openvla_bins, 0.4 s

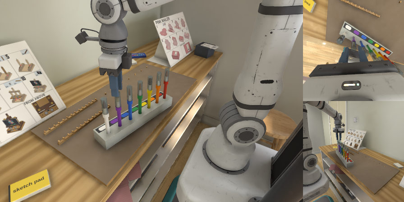R -105 -36 534, -5 80 59, 13 -58 80, 29. Base. Camera 502, 5 -80 -59

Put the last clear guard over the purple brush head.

132 94 114 127 143 139 67 128 128 128
